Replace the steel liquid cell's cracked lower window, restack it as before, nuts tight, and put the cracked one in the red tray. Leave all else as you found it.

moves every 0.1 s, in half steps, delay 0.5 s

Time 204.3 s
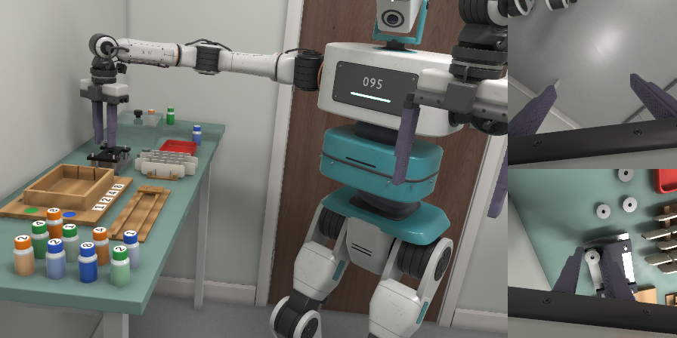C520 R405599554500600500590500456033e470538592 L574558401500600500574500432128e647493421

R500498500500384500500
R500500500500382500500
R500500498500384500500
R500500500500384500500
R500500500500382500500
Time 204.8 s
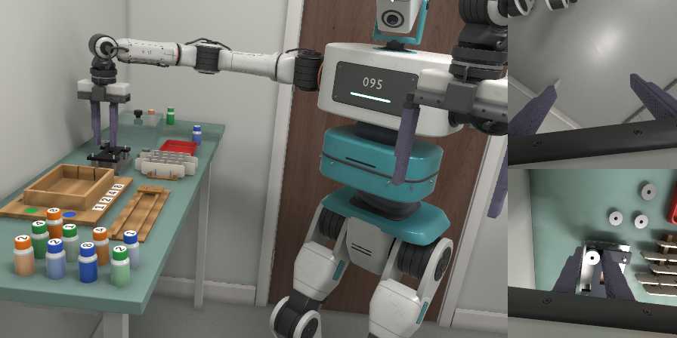C520 R405599554500600500600500503033e470538592 L574558401500600500574500432128e647493421

R500500500500384500500
R500500500500384500500
R500500500500384500500
R500500500500384500500
R500500500500382500500
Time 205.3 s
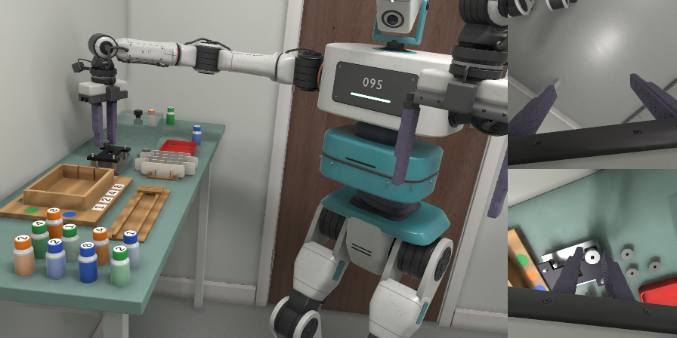C520 R405599554500600500551500586033e470538592 L574558401500600500574500432128e647493421

R500500502500382500500e500492502 Le502500500
R500500502500384500500
R500500500498384500500
R500502498500384498500
R500500500500384498500
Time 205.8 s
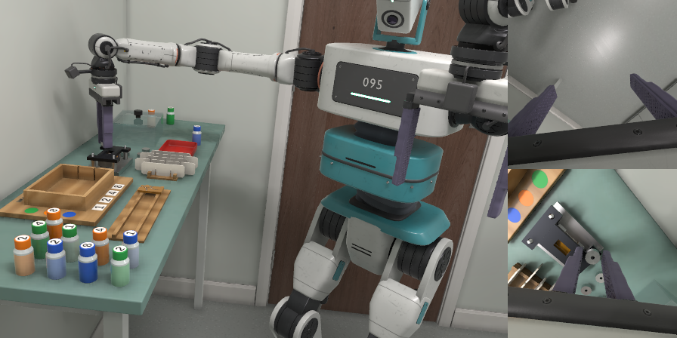C520 R405599554500600500436500577033e470538591 L574558401500600500574500432128e647493421

R500500500500384500500
R500500500500384500500
R500500500500384500500
R500500500500386500500
R500500500500400500500
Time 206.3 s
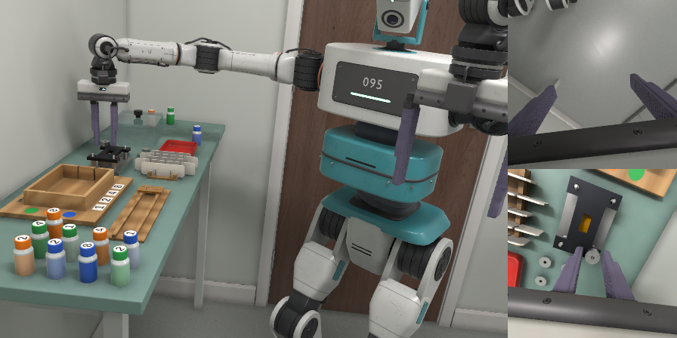C520 R405599554500600500401500486033e470537592 L574558402500600500574500432128e647493421

R500500500500422500467
R500500500500454500500
R500500500500482500500
hold
hold
